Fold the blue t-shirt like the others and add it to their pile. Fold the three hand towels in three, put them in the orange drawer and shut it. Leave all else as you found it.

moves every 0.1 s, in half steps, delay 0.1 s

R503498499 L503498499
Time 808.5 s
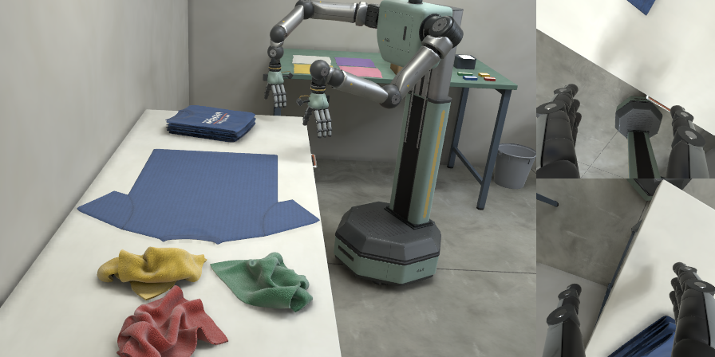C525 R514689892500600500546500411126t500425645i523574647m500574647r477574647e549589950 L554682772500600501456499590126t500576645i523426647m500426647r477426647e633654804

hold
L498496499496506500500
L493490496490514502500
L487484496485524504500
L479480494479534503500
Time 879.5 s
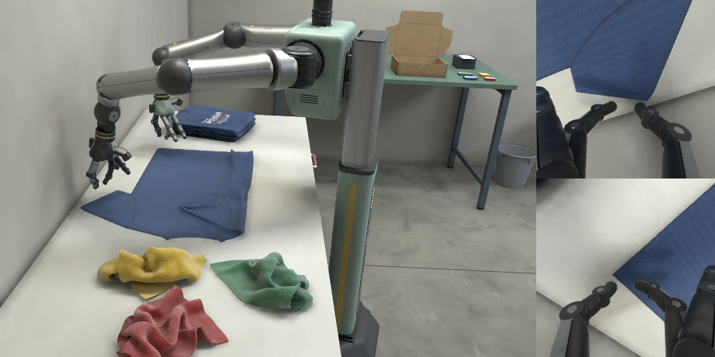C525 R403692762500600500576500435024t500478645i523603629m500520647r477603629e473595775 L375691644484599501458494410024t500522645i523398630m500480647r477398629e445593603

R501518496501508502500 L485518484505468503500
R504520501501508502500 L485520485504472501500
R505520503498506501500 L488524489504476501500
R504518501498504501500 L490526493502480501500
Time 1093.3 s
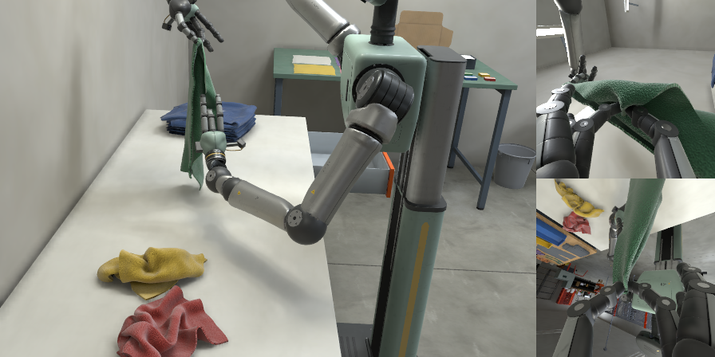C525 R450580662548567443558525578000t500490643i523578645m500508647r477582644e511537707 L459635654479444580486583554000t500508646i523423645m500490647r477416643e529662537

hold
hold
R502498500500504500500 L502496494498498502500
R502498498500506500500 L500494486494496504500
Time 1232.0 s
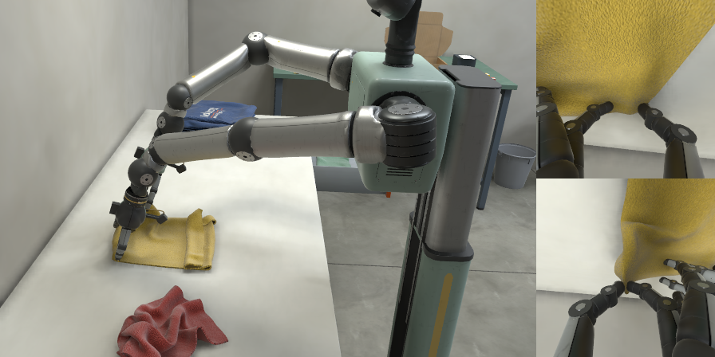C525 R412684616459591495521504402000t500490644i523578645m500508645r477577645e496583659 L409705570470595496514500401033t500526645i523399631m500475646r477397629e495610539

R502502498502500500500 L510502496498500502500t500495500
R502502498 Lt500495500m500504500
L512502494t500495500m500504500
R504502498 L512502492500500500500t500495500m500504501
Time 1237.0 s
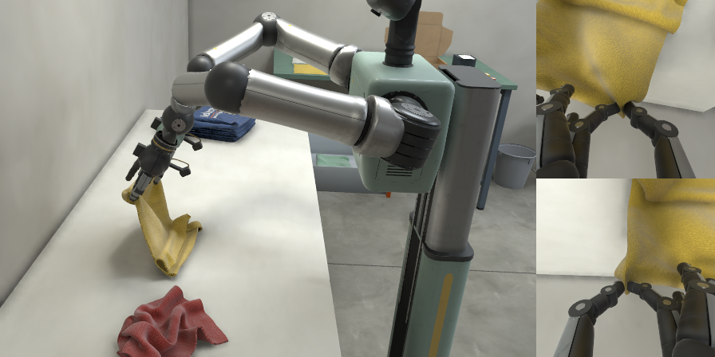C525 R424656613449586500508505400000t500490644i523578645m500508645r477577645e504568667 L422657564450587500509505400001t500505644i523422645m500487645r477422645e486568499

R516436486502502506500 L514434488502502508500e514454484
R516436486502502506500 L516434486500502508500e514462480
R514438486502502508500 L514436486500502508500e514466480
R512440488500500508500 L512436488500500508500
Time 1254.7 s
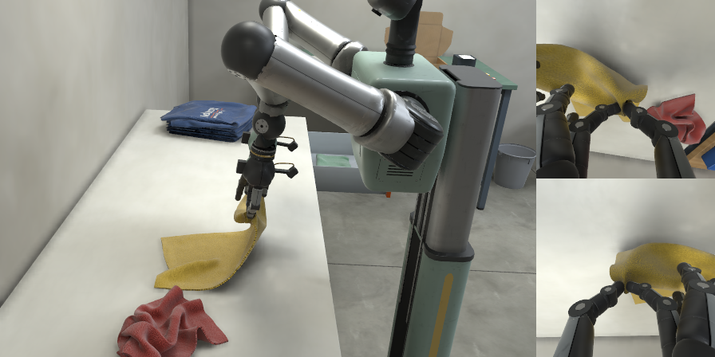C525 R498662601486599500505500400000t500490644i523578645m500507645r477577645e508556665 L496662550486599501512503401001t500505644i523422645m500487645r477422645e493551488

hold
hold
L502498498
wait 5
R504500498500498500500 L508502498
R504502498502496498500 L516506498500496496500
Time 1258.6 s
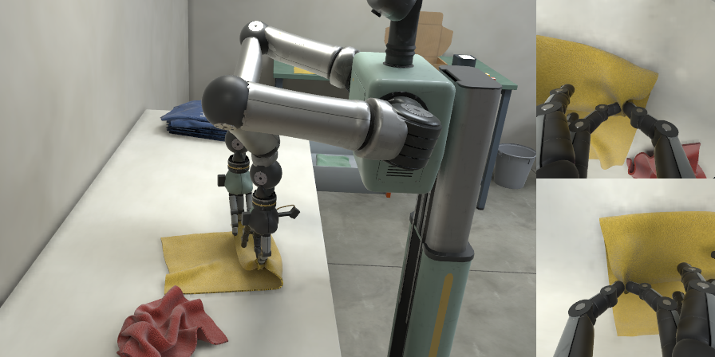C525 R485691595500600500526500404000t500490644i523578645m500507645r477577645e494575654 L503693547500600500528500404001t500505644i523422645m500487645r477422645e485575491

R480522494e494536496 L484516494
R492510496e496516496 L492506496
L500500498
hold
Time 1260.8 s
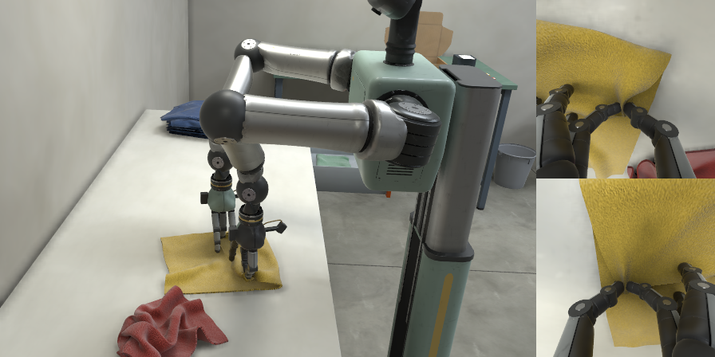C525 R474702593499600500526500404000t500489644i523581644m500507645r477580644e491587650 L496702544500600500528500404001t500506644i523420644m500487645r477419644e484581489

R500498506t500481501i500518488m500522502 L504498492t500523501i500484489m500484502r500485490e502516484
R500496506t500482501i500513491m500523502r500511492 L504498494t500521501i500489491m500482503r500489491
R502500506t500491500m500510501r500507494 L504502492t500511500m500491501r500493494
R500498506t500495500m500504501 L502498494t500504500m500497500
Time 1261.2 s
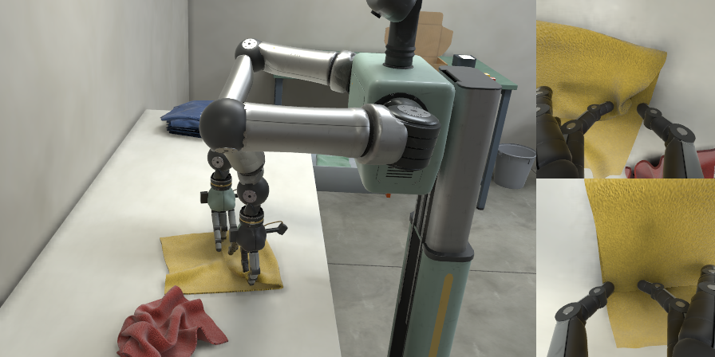C525 R474702595499600500527500404039t500471645i523602630m500528646r477600631e492586651 L496702543500600500528500404039t500529645i523399630m500472647r477400631e485584485

R498500508t500499500m500501501 L504498494m500501500
R500500508t500503500m500496500r500501500 L504500494t500499500
R500498506t500508498i500498502m500488497r500497503 L502500494
Rt500513497i500495504m500481494r500494505 L502500496
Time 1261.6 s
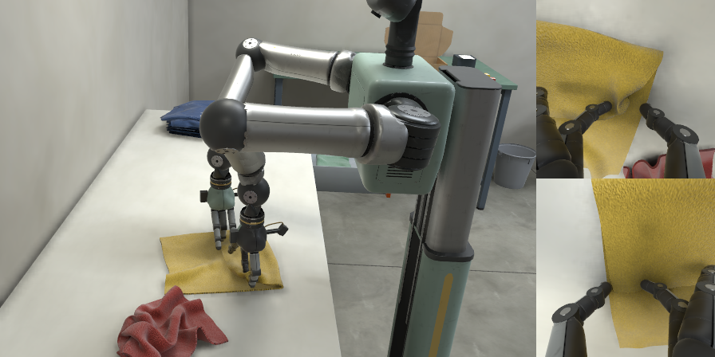C525 R473703596499600500526500404039t500471645i523601630m500528647r477603629e492587652 L496702542499600500528500404039t500529645i523398629m500473647r477398629e485584484

Ri500492507m500485496r500494505
Rt500506499i500493506m500494499r500494505
Rt500502501i500494505m500501502r500494505
Rm500503502r500493505
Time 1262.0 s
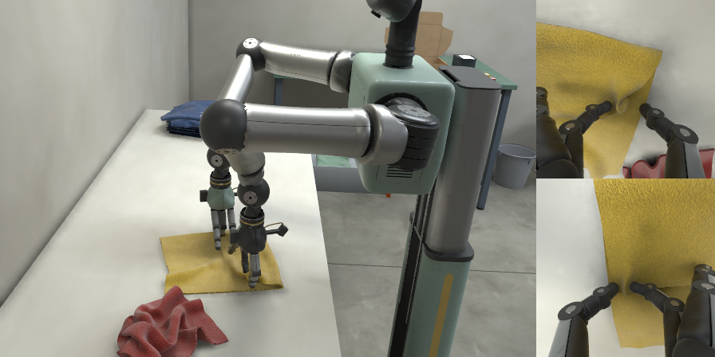C525 R473703596499600500526500404015t500482642i523594637m500514643r477595635e492586653 L496702541499600500528500404039t500529645i523398629m500473647r477398629e485584484

Ri500499500m500503502
Rt500500501i500503498r500499501
Rm500502501r500501499
Rt500499501i500502498m500502501r500503498 L502498498m500501499
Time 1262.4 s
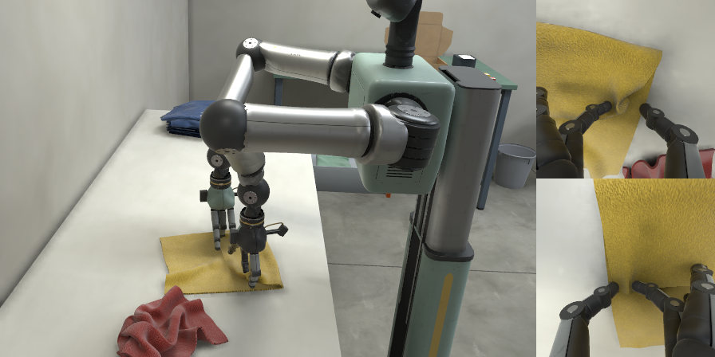C525 R473703596499600500526500404017t500482644i523594636m500516645r477593638e492586653 L496702541500600500528500404039t500529645i523398629m500473647r477398629e485584484

R502490500i500504497r500506495 L502488498
R500480500i500504496m500502501r500508493 L500476496
R496468500500498500500i500503497r500509493 L494466494500498500500
R494462500t500496501i500505496m500504501r500511491 L486460494m500499501
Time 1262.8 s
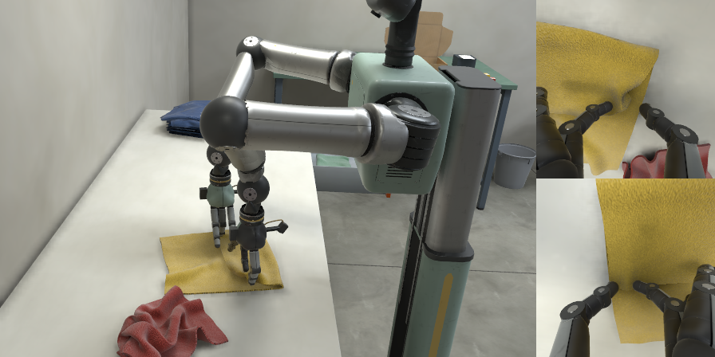C525 R473700596499600500527500404020t500481644i523598634m500518646r477594637e493585653 L496699541499600500528500404038t500529645i523398629m500474646r477398629e485582483

R482460496500496500500t500492501m500507501 L468460493500496500500
R466466491500492500500t500491500i500509492m500508500r500504496e494476480 L452466489500492500500
R452472485500488500500t500493500i500504496r500502498 L440474487500490500500
R446480481500488500500i500503497 L432482487500492500500
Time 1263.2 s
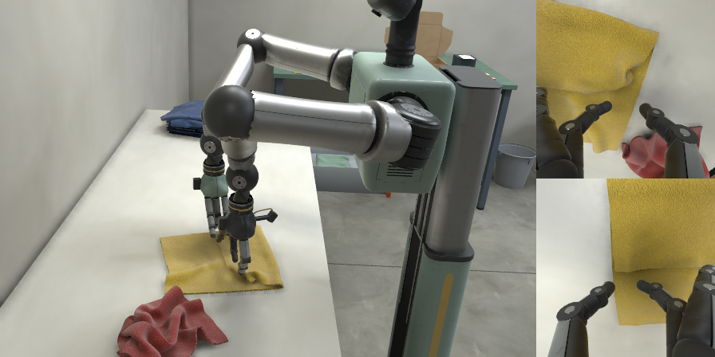C525 R466692595499600500533500405034t500473645i523601631m500525646r477600631e492579651 L486691539499600500534500406039t500529645i523398629m500473647r477398629e487575478

R446490479500492500500i500503497r500504496 L434490487500494500500e504490494
R448494481500496500500r500504497 L438494489
R452498483500498500500 L440498489
R452502483r500502498 L440502489
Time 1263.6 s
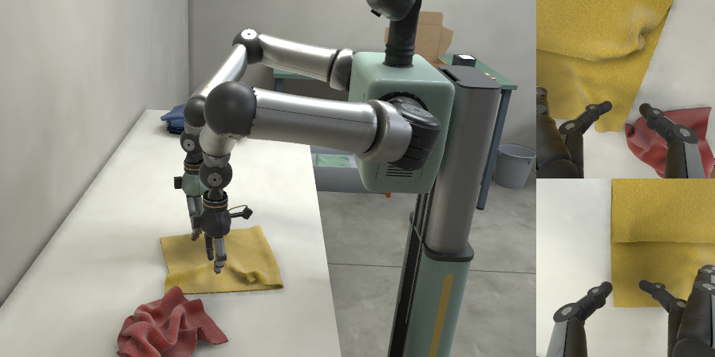C525 R454690591500600500536500407037t500472645i523600631m500527646r477602630e490580643 L471690536500600500536500407039t500529645i523398629m500473647r477398629e488574477

R454506483 L442506489
R456508483 L444508491
R466510487 L456508493500500500500
R476508490 L470506496e494506518
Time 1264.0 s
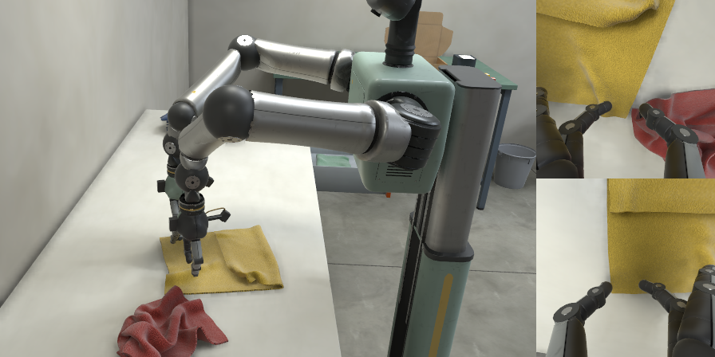C525 R445692587500600500536500407038t500472645i523600631m500527646r477603629e488582637 L460691535500600500536500407039t500529645i523398629m500473647r477398629e487576478

R488502494 L484502498
R498500498
hold
R502498502
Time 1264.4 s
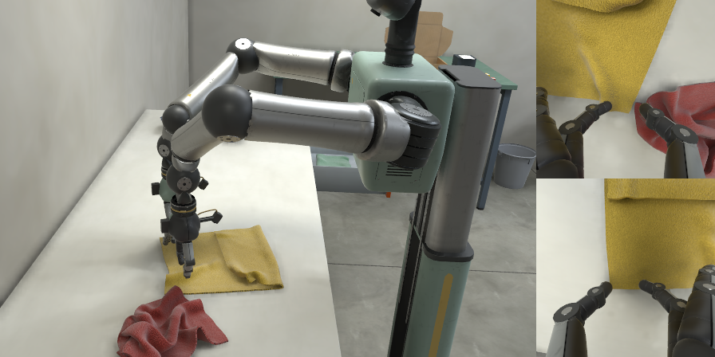C525 R442693586500600500537500407038t500472645i523600631m500527646r477603629e487583633 L457692534500600500536500407039t500529645i523398629m500473647r477398629e486576480

hold
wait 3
R502498502
hold
hold
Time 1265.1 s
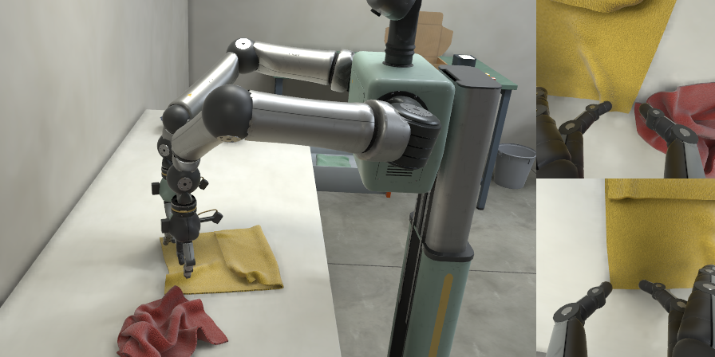C525 R442693587500600500536500407038t500472645i523600631m500527646r477603629e487583634 L457692534500600500536500407039t500529645i523398629m500473647r477398629e486576480

hold
R496498506500502500500 L496502500500504500500t500502500m500498500
R492498512500506500500 L492508500500510500500
R488500516500510500500 L486514502500516500500
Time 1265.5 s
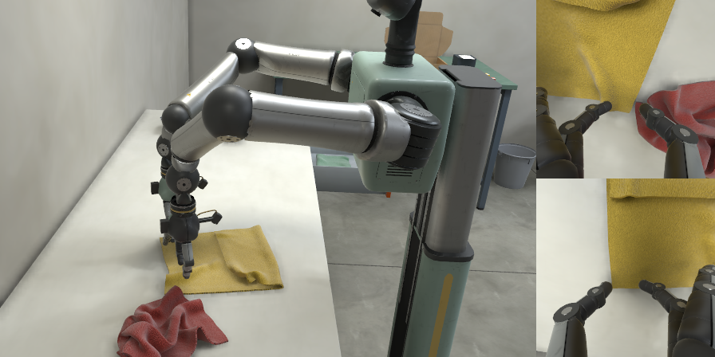C525 R441693588500600500535500406038t500472645i523600631m500527646r477603629e487583634 L456693534500600500534500406040t500529645i523398629m500472647r477398629e486577480

R484500516500512500500 L482516504500520500500
R482498512500514500500 L482518504500522500500
R486498504500514500500e496504488 L484518504500524500500
R490504494500510502500e496506480 L490520504500520502500e494528516
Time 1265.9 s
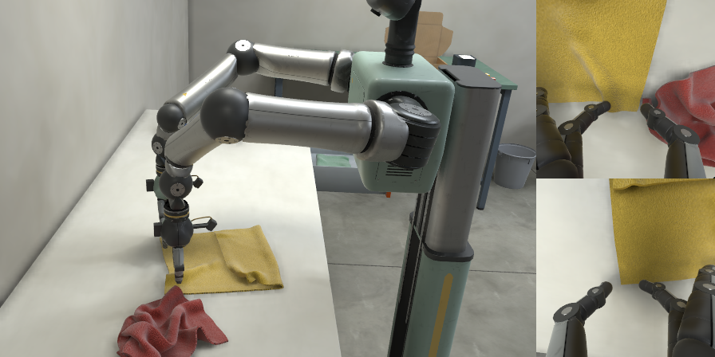C525 R437693591500600500525500403038t500472645i523600631m500527646r477603629e487585633 L452697535501600500517500401042t500531645i523398629m500471647r477398629e485579485

R494512486 L494520508500514502500e496532506
R498522480500502500500 L498520506
R500528476 L498516508
R502534482 L500518508
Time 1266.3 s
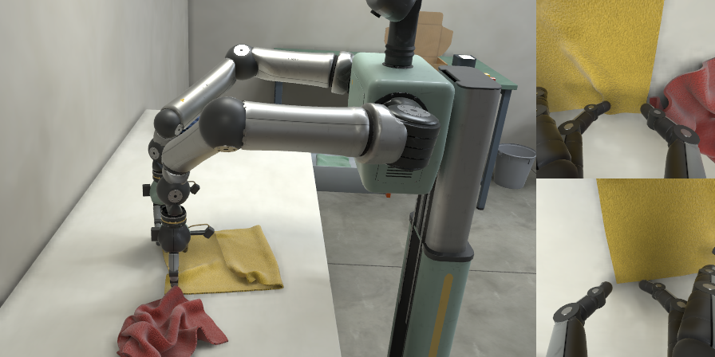C525 R435697587500600500523500403038t500472645i523600631m500527646r477603629e486587630 L450701537500600500510500401042t500531645i523398629m500471647r477398629e484584486

R504534488 L500518506
R504526494 L500514504
R502518496 L502510502
R502510498
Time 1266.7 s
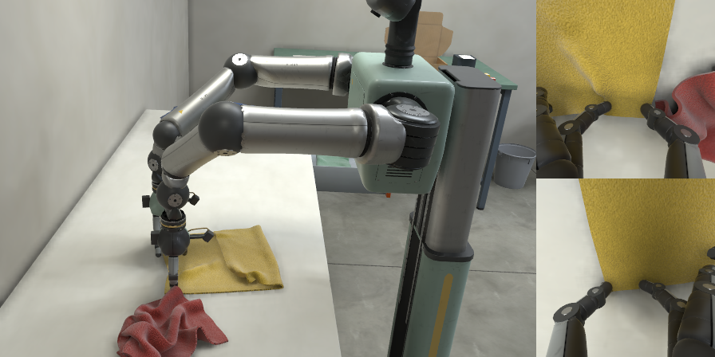C525 R436704585500600500523500403037t500471645i523600631m500526646r477603629e485593626 L450704538500600500511500401040t500531645i523398629m500473646r477398629e484586488

hold
Rm500501501 L502506500
Lm500497501
Rt500502500i500502498m500500501 Lt500498500m500500501
Rt500505500m500496501 Lt500495500m500503501
R502504498
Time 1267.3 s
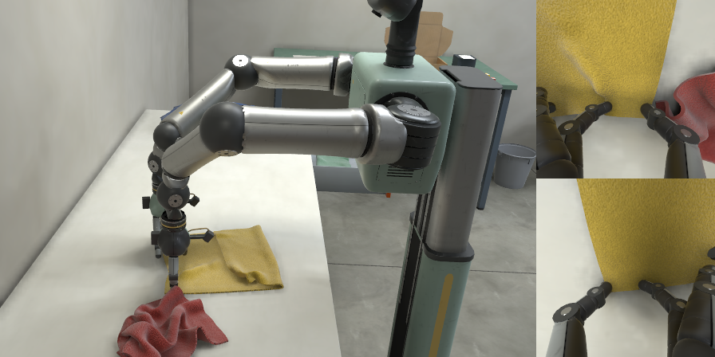C525 R435704585500600500523500403036t500472645i523600632m500525646r477603629e485593626 L450704538499600501511501401038t500530645i523398629m500474646r477398629e484587488

R502504496t500505500m500496500 Lt500495500m500503501
Rt500505500m500495500 Lt500495500m500503501
R504504498t500505500m500495500 L504506496t500495500m500504501
R504504498 Lt500495500
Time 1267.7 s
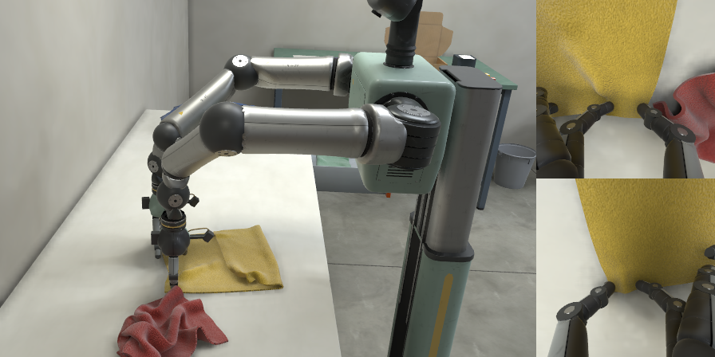C525 R435704584500600500523500403027t500477645i523600632m500521646r477603629e485593625 L450704539499600501511501401031t500525645i523398629m500476646r477398629e484587488

R504504498t500504500m500496500 Lt500495500m500504501
R504504498t500504500m500496500 L502504496t500495500m500505500
R504504498t500504500m500496500 Lt500495500
R504504498t500504500m500496500 Lt500495500m500505500
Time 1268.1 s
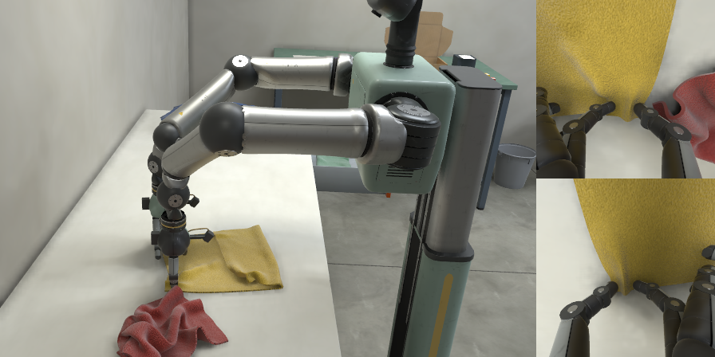C525 R436704583500600499523500403019t500481645i523600632m500517646r477603629e485593625 L450704538499600501511501401023t500519645i523398629m500479647r477398629e484587488

R504504498t500504500m500496500 L504504496t500495500m500505500
Rt500504500m500496500 Lt500495500m500501500
R504504500t500504500m500496500 Lt500495500
R504504498t500504500m500496500 Lt500495500
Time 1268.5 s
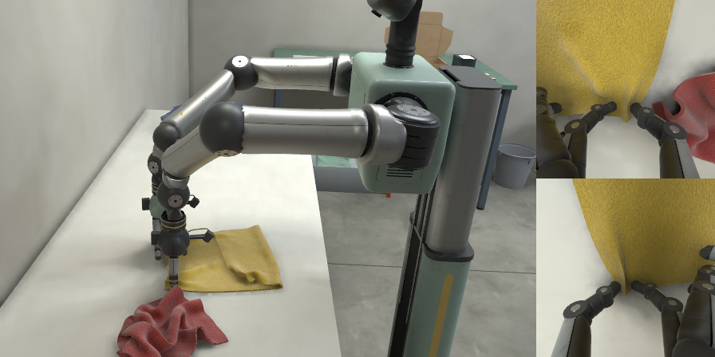C525 R436704582500600499523500403013t500485644i523600632m500515646r477603629e485593624 L450704538499600501511501401018t500515645i523398629m500479647r477398629e484587488

Rt500504500m500496500 L504504496t500495500
Rm500496500 Lt500495500
Rt500504500m500496500 Lt500495500m500501500
Rm500495500 Lt500495500
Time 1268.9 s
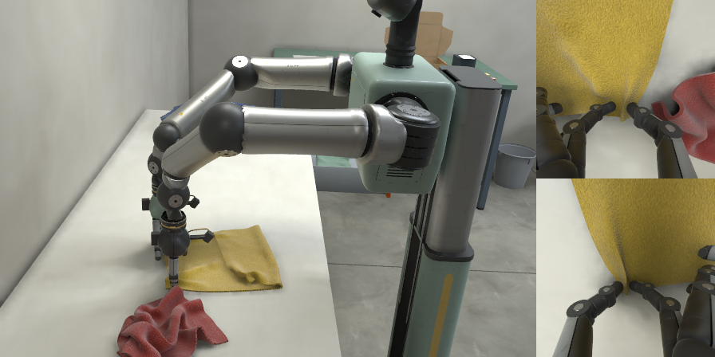C525 R436704582500600499523499403006t500488644i523600632m500512647r477603629e485593624 L450704538499600501511501401013t500509645i523398629m500478647r477398629e484587487

Rt500504500m500499500 Lt500495500
Rt500504500m500501500 L502504498t500495500m500501500
Rt500505500
Rt500505500 Lt500490495i500502502m500516495r500502502
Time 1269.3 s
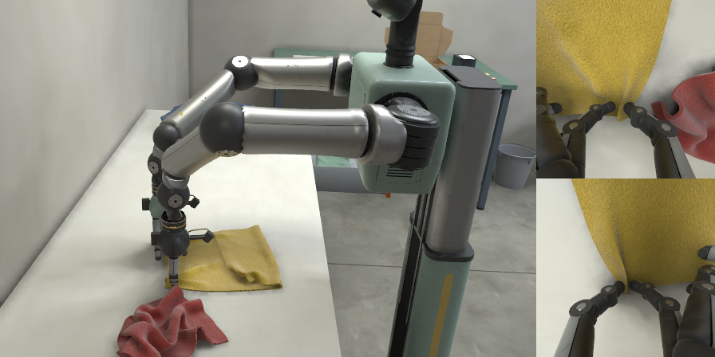C525 R436704582500600499523500403005t500490645i523600632m500513647r477603629e485593624 L450704538499600500511501401010t500505645i523398629m500478647r477398629e484587487

Rt500505500 Lt500481489i500504504m500531487r500506505
Rt500505498m500491497r500499501 Lt500475483i500506505m500539478
Rt500514492i500500499m500476489r500495504 L502502500i500506505m500536480r500506505
Rt500523486i500497502m500463478r500494505 Li500506505r500506505
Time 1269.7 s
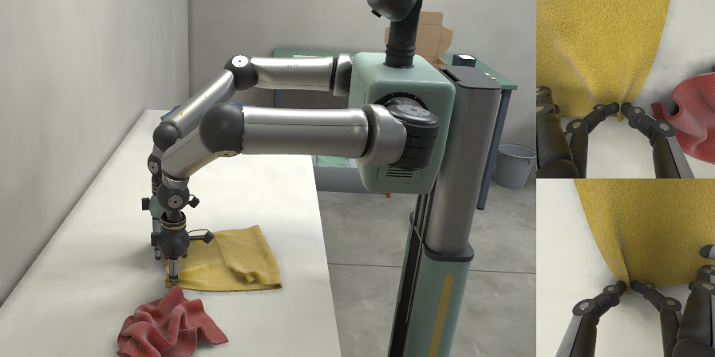C525 R436704582500600500523500403003t500493645i523600632m500514647r477602629e485593624 L450705538500600500511500401000t500502644i523402633m500484645r477403634e484587488

Rt500525484i500494504m500461475r500494505 Lt500477485i500507505m500535481r500507505
Ri500495504r500494505
Ri500497502r500494505 L502500500i500506504r500504503
R508498502i500499501r500493505 L506496500i500507504r500505503
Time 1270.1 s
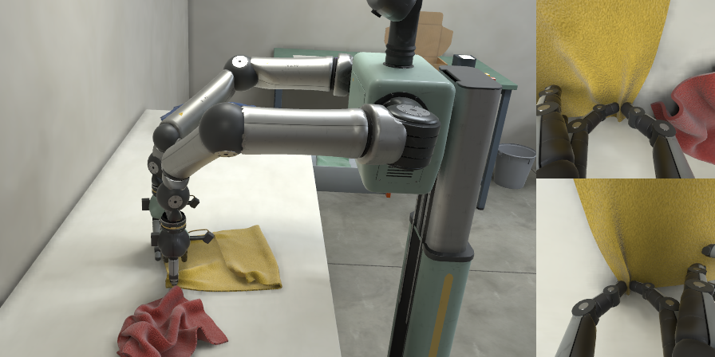C525 R436704582500600500523500403001t500493644i523590639m500512646r477595635e485593624 L450705538500600500511500401000t500502644i523410639m500484645r477410639e484587488

R512490504500500502500r500493504 L508490500500500502500i500507504r500505503
R514482506500502504500i500498501r500495504 L512482502498500504500r500502501
R518472506498504504500i500499501r500494504 L516472504498500504500i500505503r500502501
R524464506498504506500i500499501r500493504e504468528 L522466504498500506500i500504502r500503501
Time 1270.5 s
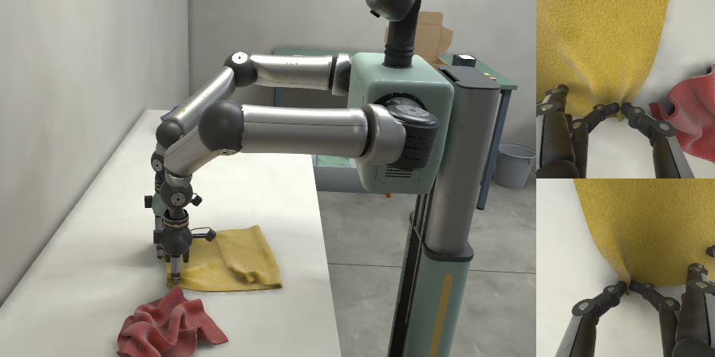C525 R438702583498600500522500402001t500494644i523589640m500512646r477588640e485592627 L451703538498600499510500401000t500502644i523416642m500484645r477414641e484585487

R528460508498504508500i500498501r500497502e507466534 L526464504498500508500
R534458509498504508500i500499500 L532464505498502508500r500503502
R540460509498502508500r500499500 L536464505498502508500i500502501r500504502
R544456511498502510500r500500499 L538460505498500510500
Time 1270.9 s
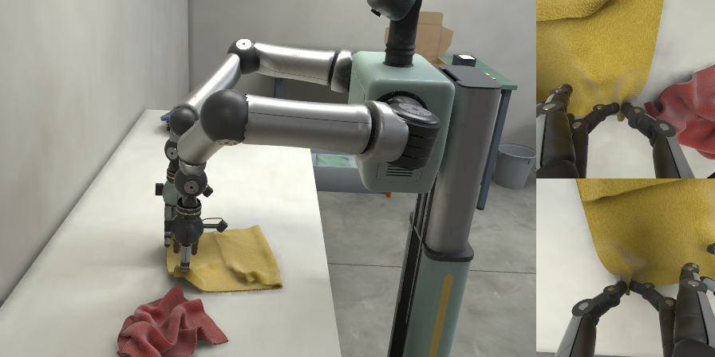C525 R445692584491600498519500402001t500494644i523584643m500512646r477584643e488583639 L458694539491600498510499400000t500502644i523420644m500484645r477418644e486578483

R548456511498502510500 L544458507498502510500r500501500
R550456513496502510500r500498501 L548458507496502512500i500501500r500501500
R552460513496502510500r500495502 L550464507496502512500r500502500e504470508
R554468513498502510500r500494503 L550470507496502512500i500501500e504470514
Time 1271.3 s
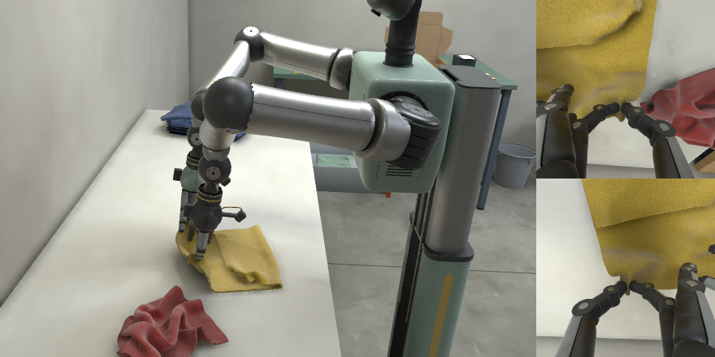C525 R454684587484599496518499402001t500494644i523583643m500512646r477583643e491578648 L466686540484599497509498400000t500502644i523422645m500484645r477420644e487573482

R552474511498502510500 L548478505496502510500
R534486505 L530488504498502506500
R512494502500500502500
L502500498
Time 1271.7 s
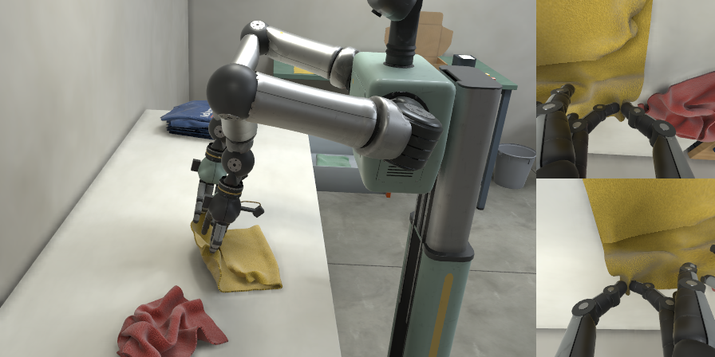C525 R462679589478597495517499401001t500494644i523583643m500512646r477578645e495575655 L474682541477597495508497400000t500502644i523422645m500484645r477423645e487569484

R500500498500500500500
hold
hold
hold
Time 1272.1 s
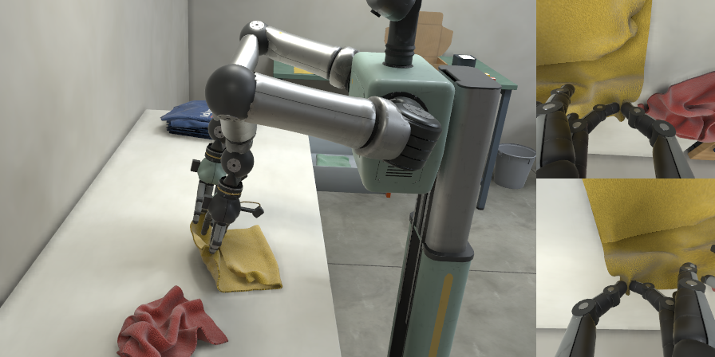C525 R462680589478597495517499401001t500494644i523583643m500512646r477578645e495575655 L474682541478597495508497400000t500502644i523422645m500484645r477423645e487569484

hold
hold
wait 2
R526500504498502504500 L522498504498502504500
R548500509498504508500e508498518 L542500507498502508500
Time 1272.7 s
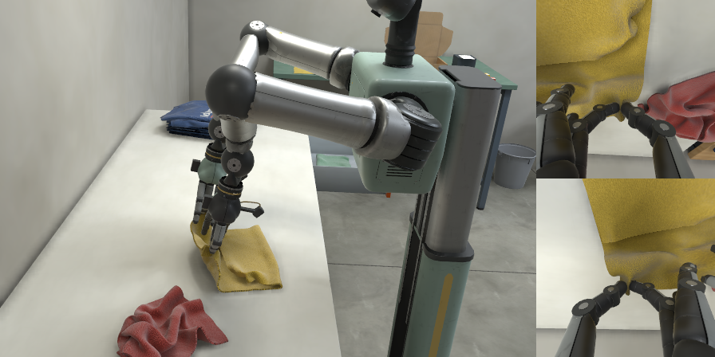C525 R464680589477597495516498401001t500494644i523583643m500512646r477578645e496575656 L475683541477597495507497400000t500502644i523422645m500484645r477423645e487568485

R558506513498506510500e508500520 L552504509498502510500
R558512513496506508500e508508520 L554508509496502508500
R558518513496504508500 L552514507496502508500
R556520511498504508500 L550516509498502508500
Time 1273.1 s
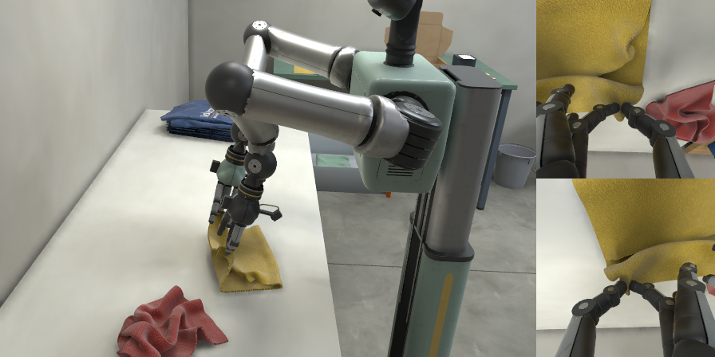C525 R474682591471595493513497401001t500494644i523583643m500512646r477578645e497575659 L485684542471596494506495400000t500502644i523422645m500484645r477423645e486569491

R556524511498506506500 L548518507498502506500
R552526509498504506500 L548520507498502506500
R546530509 L544524507
R542532507500502500500 L540528507
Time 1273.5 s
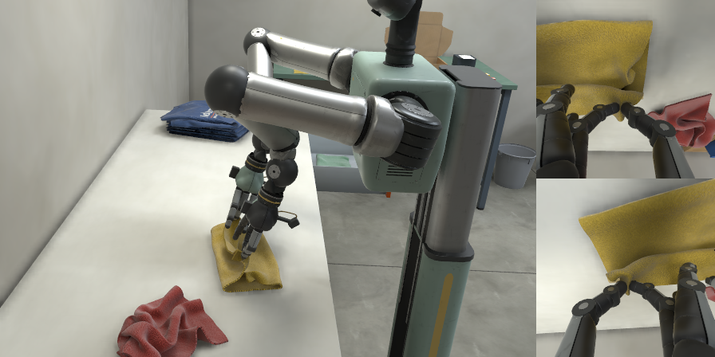C525 R487688594466594493510496401001t500494644i523583643m500512646r477578645e497582661 L496689544466594493505494400000t500502644i523422645m500484645r477423645e485575506

R534532505 L532528505
R528530504 L526526502
R522522502 L520520502500502500500
R516514502 L514514502
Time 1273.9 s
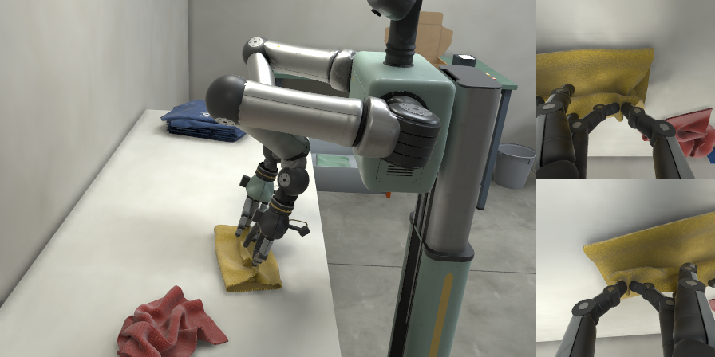C525 R492694595466594493509496401001t500494644i523583643m500512646r477578645e497587661 L501694545466594493505494400000t500502644i523422645m500484645r477423645e484580511

R510508500 L508506500e502502510
Le502496504
L502498498
hold
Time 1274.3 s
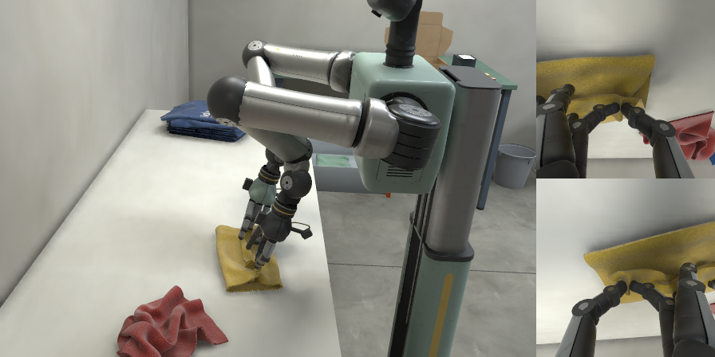C525 R494696595466594493509496401001t500494644i523583643m500512646r477578645e496589661 L502696546466594493504494400000t500502644i523422645m500484645r477422645e485581514

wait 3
R502498498
hold
hold
R502500500t500521487i500507496m500466479r500502499 L504500496t500481487i500498499m500531483r500497499
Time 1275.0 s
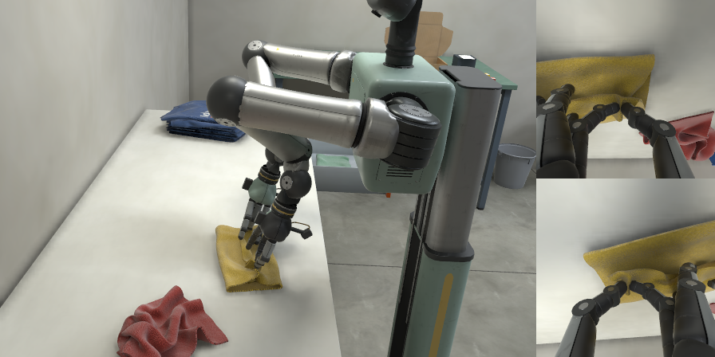C525 R493696595466594493509496401001t500494644i523583643m500512646r477578645e496589661 L502696546466594493504494400000t500502644i523422645m500484645r477423645e485581513

R502500504t500505495m500483491r500512494 L506500494t500497495i500488494m500517493r500490495
R502500506t500487500i500513491m500504499r500514492 L506500492t500517500i500483490m500498500r500481490
R502500506t500481501i500516487m500513501r500517490 L506500492t500523501i500479487m500491502r500483489
R502500506t500480501m500516501r500513491 L506500494t500524502m500488503r500487491
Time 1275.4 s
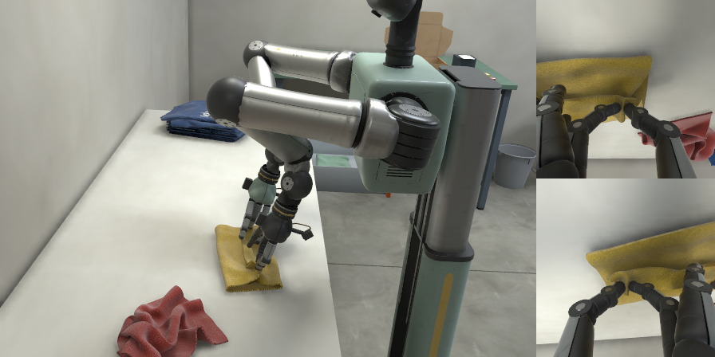C525 R493696596466594493509496401005t500489644i523591639m500512645r477588640e497590662 L503696544466594493504494400005t500509643i523410639m500486644r477409638e485581513

R502500506t500486501i500510492m500512502r500512491 L506500494t500516501i500490492m500490502r500494495
R502500506t500494500i500506495m500505501r500506495e512512518 L506500492t500507501m500496501r500496496
R502500506i500505495e514518522 L506500492t500501500r500495496
R504500504m500499500r500503498e512520518 L506500494
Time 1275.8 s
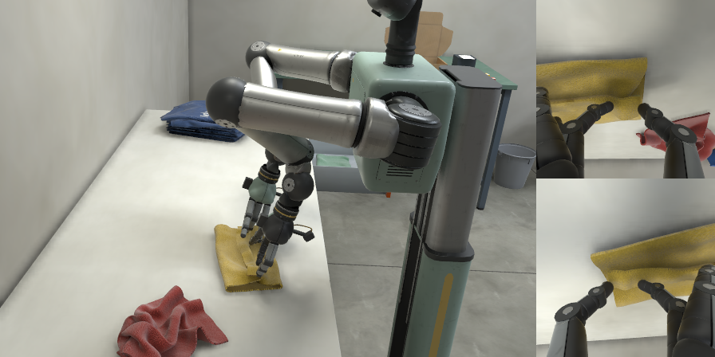C525 R493696598466594493509496401035t500473645i523600631m500525647r477601631e499591665 L504696543466594493504494400034t500527645i523398630m500475647r477403634e484581513

R504500504e512518516 L506500494m500501500
Ri500504496 Lr500496496
Ri500504496
Ri500504496
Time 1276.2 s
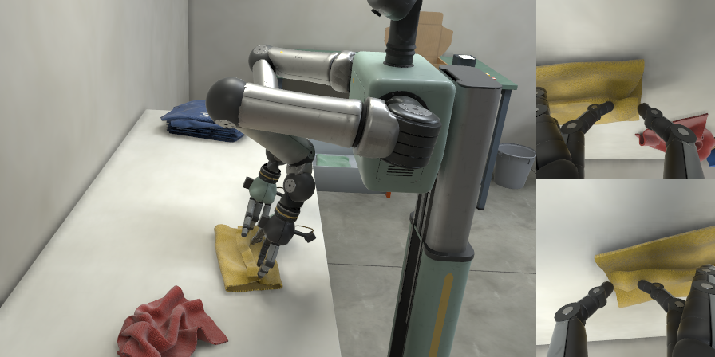C525 R494696599466594493509496401034t500473645i523599632m500525647r477602630e501594668 L504696542466594493504494400033t500526645i523397629m500475647r477400631e484582513

Lr500496496
R502496500 L502498498r500496496
R502490500502496500500 L504490498498504498500
R502482502504490498500i500504496 L504482496498508496500
R504470502506484496500 L506472496498512494500
